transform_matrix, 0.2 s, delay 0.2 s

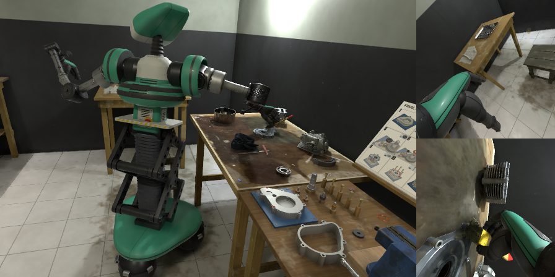R 456 -603 54, -26 -69 -67, 93 -36 0, 37, tips 15 20 125, 20 71 125, 4 72 125, -12 65 122, -28 67 109. L 242 677 227, 0 0 -100, -100 0 0, 96, tips 15 12 123, 21 -106 124, 4 -106 125, -13 -107 122, -28 -104 102. Base. Camera -1135 -585 581, 89 22 -39, 27 -96 6
right matrix: 0.241 0.934 -0.263 0.456 0.628 -0.357 -0.691 -0.603 -0.740 0.001 -0.673 0.054; gripper: 0.037; thumb: 0.015 0.020 0.125; index: 0.020 0.071 0.125; middle: 0.004 0.072 0.125; ring: -0.012 0.065 0.122; little: -0.028 0.067 0.109
left matrix: 0.000 -1.000 0.002 0.242 -1.000 0.000 -0.002 0.677 0.002 -0.002 -1.000 0.227; gripper: 0.096; thumb: 0.015 0.012 0.123; index: 0.021 -0.106 0.124; middle: 0.004 -0.106 0.125; ring: -0.013 -0.107 0.122; little: -0.028 -0.104 0.102
base: 0.000 0.000 0.000

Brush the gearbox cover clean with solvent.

right matrix: 0.241 0.934 -0.262 0.433 0.629 -0.356 -0.691 -0.664 -0.739 0.002 -0.673 0.057; gripper: 0.022; thumb: 0.018 0.059 0.110; index: 0.020 0.048 0.117; middle: 0.005 0.058 0.120; ring: -0.012 0.063 0.120
left matrix: 0.000 -1.000 0.002 0.242 -1.000 0.000 -0.001 0.677 0.001 -0.002 -1.000 0.227
